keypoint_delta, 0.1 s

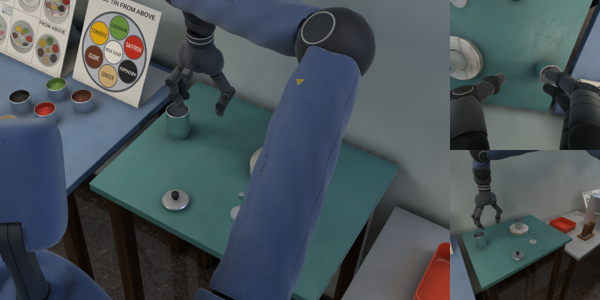R -47 1019 1167, -1 100 0, -91 -1 42, 77, tips 0 -50 177, 15 49 178, -15 49 178. Base. Camera 1150, 1 71 70, 100 -1 0

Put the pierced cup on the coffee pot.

R458501520492500496508500506t500500500i500500499m500500500 B500500500
